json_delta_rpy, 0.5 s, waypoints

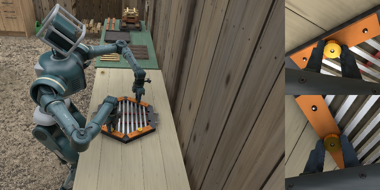R 350 -131 51, 0 1 -100, 55 84 1, 28. L 465 193 50, 0 0 -100, 49 -87 0, 28. Base. Camera 584 -1095 1037, -6 81 -59, 99 12 7

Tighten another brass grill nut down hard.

{"right": {"position": {"x": -0.1, "y": 0.0, "z": 0.0}, "rotation": {"roll": -0.3, "pitch": -0.1, "yaw": -3.6}, "grip": 0.00}, "left": {"position": {"x": -1.1, "y": -0.3, "z": 0.2}, "rotation": {"roll": 0.2, "pitch": 0.0, "yaw": -58.0}, "grip": 0.00}, "base": {"forward": 0.2, "left": -0.5, "turn_left": 0.0}}
